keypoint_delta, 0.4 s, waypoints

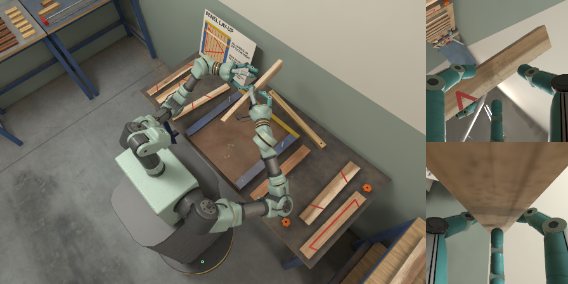R 119 945 742, -5 -1 100, 45 -89 1, 33, tips 0 -33 147, 28 17 147, -6 4 138. L 103 943 826, 93 1 -37, 37 -2 93, 66, tips 0 41 147, 35 -21 147, -35 -21 147. Base. Camera 2163, -7 88 47, 100 8 0

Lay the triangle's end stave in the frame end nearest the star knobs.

R500500500507486501492515500t499521492i482475487m500499500 L527505469500489507504491505t500501500i500500500m500500500 B500499500
